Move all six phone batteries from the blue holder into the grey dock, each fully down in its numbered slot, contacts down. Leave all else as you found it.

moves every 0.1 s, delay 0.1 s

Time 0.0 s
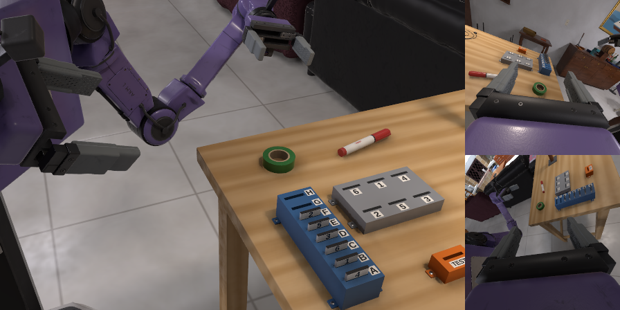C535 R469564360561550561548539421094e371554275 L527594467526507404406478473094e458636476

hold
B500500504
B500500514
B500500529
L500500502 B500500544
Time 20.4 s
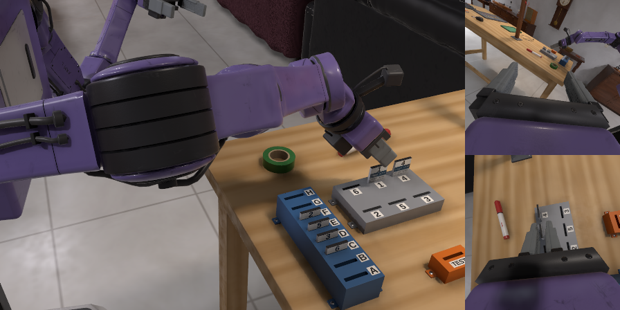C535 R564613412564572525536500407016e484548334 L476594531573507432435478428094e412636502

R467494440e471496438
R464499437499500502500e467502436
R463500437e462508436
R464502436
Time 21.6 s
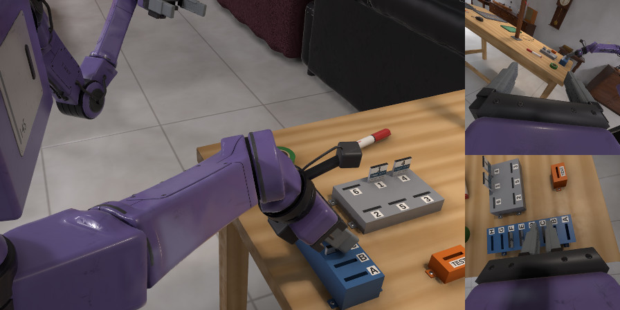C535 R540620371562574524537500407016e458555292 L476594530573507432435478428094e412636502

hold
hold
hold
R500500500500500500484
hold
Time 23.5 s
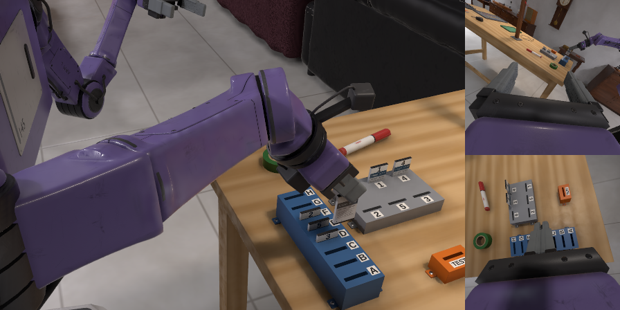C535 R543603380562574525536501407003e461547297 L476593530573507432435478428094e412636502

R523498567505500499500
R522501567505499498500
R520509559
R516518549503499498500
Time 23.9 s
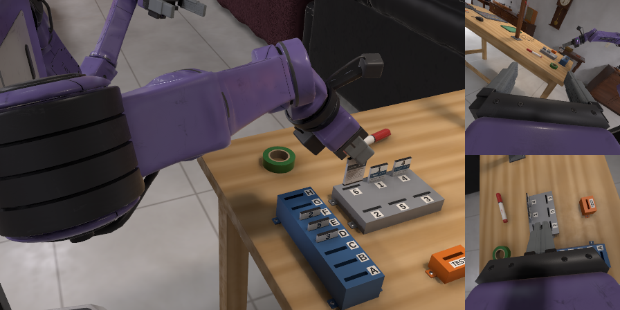C535 R551603400563572528536504407003e472542313 L476594530573507432435478428094e412636502

R510526533
R506529518502500499500e514514517
R502526507e510514509
R501519502e506511503
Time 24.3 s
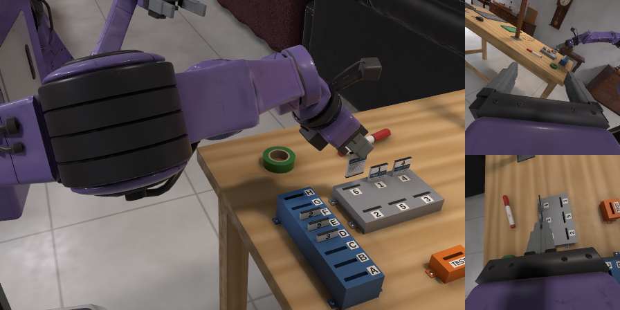C535 R554610411564571530537506407003e479543325 L476594531573507432435478428094e412636502

R500511500
hold
hold
hold
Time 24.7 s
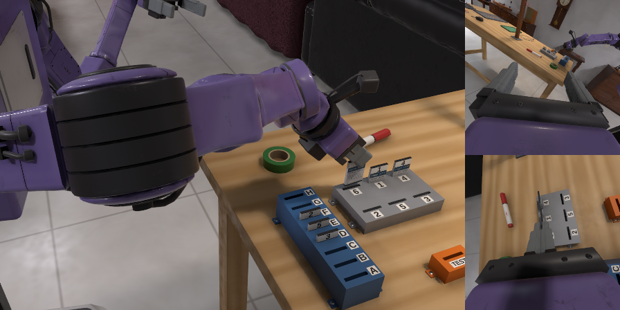C535 R554614411564571530537506407003e481546325 L476594530573507432435478428094e412636502

hold
R500501500
R500503500
R500505500
R500506500
R499505498
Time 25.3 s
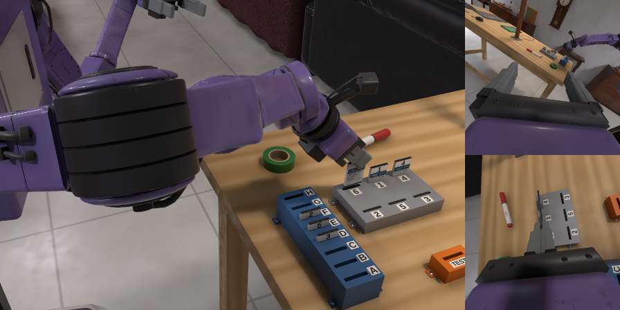C535 R554614411564571530537506407003e481546325 L476594530573507432435478428094e412636502

R499504497
R499504498499500501500
R500505499497500501500
R500506501496500501500
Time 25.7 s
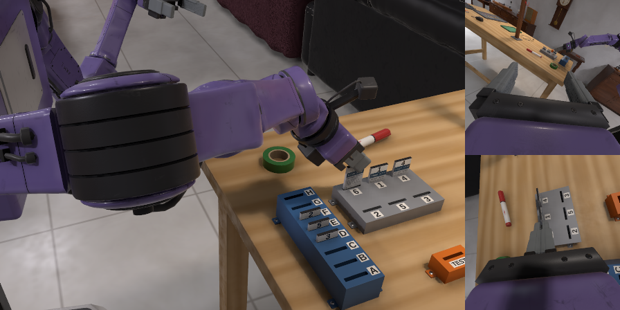C535 R554616411564571530537507407003e481547325 L476594530573507432435478428094e412636502

R501507502495500501500
R501507502495500502500
R501507502496500502500
R501507502497500501500
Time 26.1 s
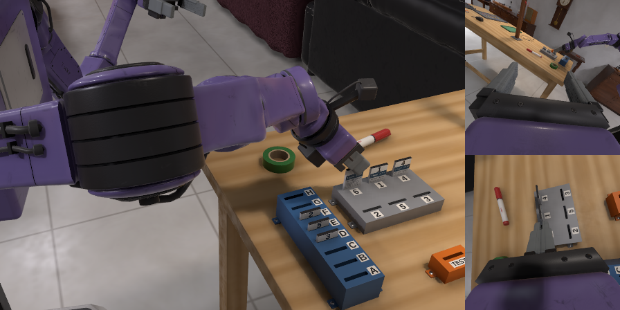C535 R554618411563573527537503407003e482546328 L476594530573507432435478428094e412636502

R500508501497500501500
R500507501
hold
hold
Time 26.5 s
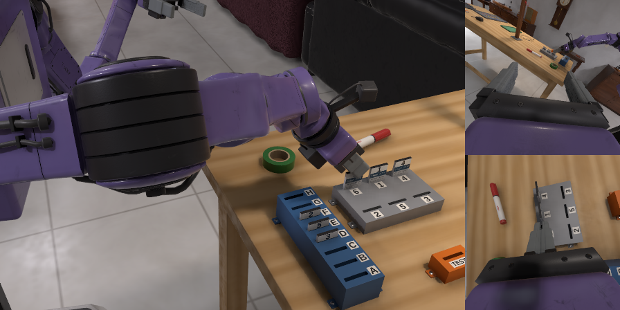C535 R554620412562575525537501407003e483547330 L476594530573507432435478428094e412636502

R500501500
hold
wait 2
R500501500500500500513
hold
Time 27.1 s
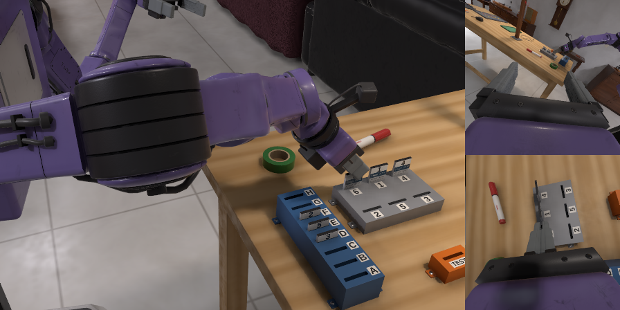C535 R554621412562575524537500407003e483547331 L476594530573507432435478428094e412636502

hold
hold
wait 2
R500491500
R499482498e496494494
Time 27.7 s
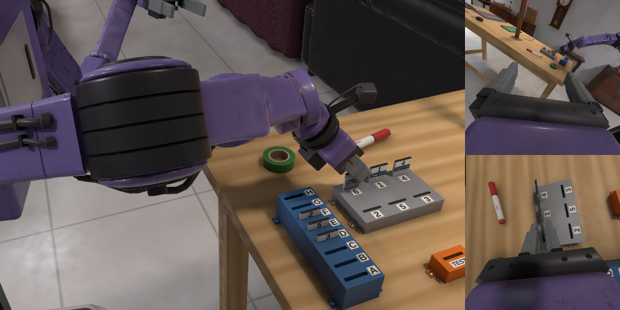C535 R554621412562575524537500407016e483547331 L476594530573507432435478428094e412636502

R494473488500500499500e490490482
R488470476501500498500e484489469
R481476460e478493455
R476485448501500497500
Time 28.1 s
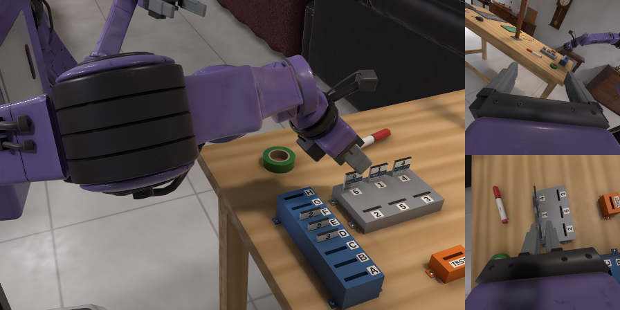C535 R552613408563574525537500407016e481544326 L476594531573507432435478428094e412636502

R472494440501500497500
R471499437501500496500
R471504440501500497500
R473510446501500497500
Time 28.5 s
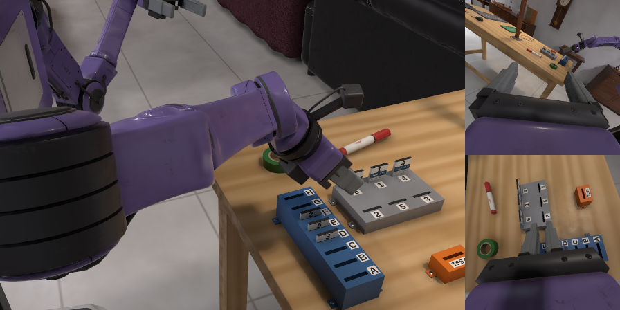C535 R544611390565571526537500407016e471545308 L476594530573507432434478428094e412636502

R479520460e470528461
R487527475
R493527487
R498522495
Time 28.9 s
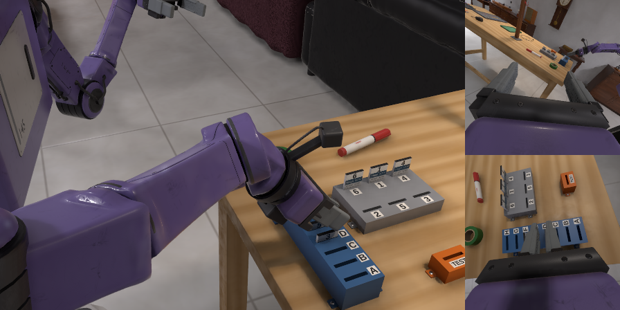C535 R538616377567570526537500407016e460552294 L476593530573507432434478428094e412636502

hold
R499507499
hold
hold
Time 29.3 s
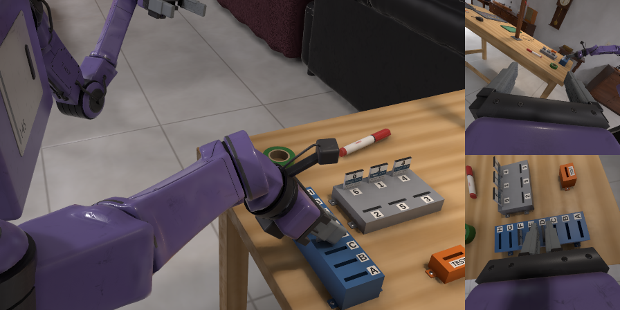C535 R537621377567570526537500407016e460555294 L476594530573507432435478428094e412636502

hold
hold
R500500500500500500484
hold
hold
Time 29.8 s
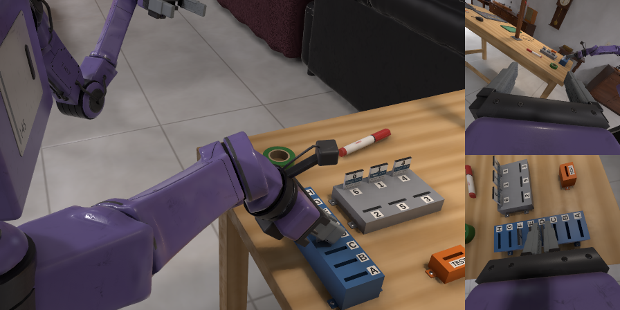C535 R537621376567570526537500407004e460555294 L476594530573507432435478428094e412636502

hold
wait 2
R500494500
R500486500
R500473500
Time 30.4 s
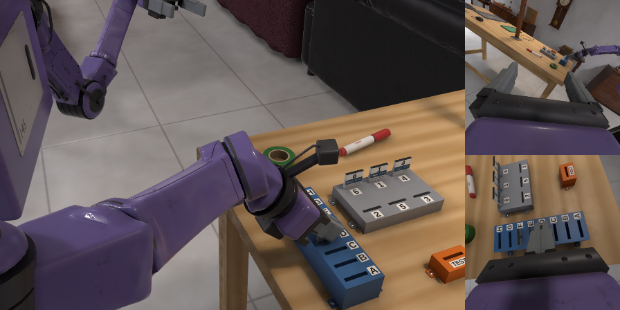C535 R537620376567570526537500407003e460555294 L476594530573507432435478428094e412636502

R501462501
R505457504501500500500
R512457508
R527467518e515482519
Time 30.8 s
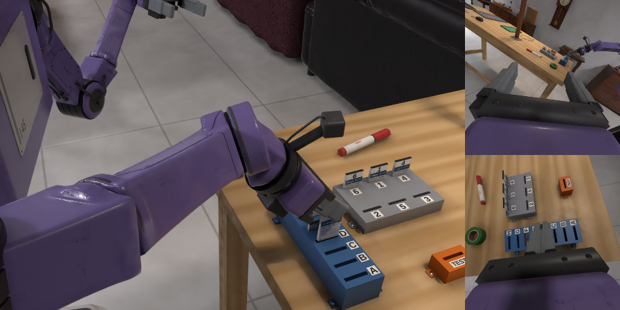C535 R538609377567570526537500407003e458551293 L476594530573507432435478428094e412636502

R540479526502500499500
R551490534
R556495538503500499500
R559497540503500498500
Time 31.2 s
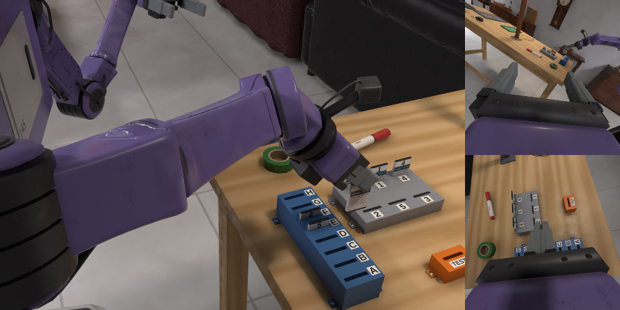C535 R550603385567569527537501407003e464545301 L476594530573507432435478428094e412636502

R559498541504500498500e537501552
R559499541504500498500e535508553
R558502539504500498500e532514553
R552510535e528519550
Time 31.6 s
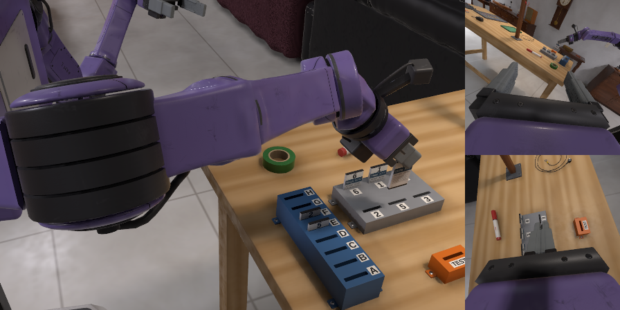C535 R569602397567568529536504407003e476544317 L476594530573507432435478428094e412636502

R543518529
R529526519502500499500
R516529510
R507526504
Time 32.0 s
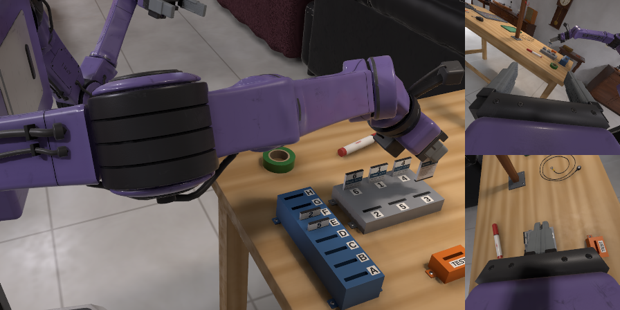C535 R582607406568567531536506407003e484550332 L476594530573507432435478428094e412636502

R502519500
R500512500
hold
hold
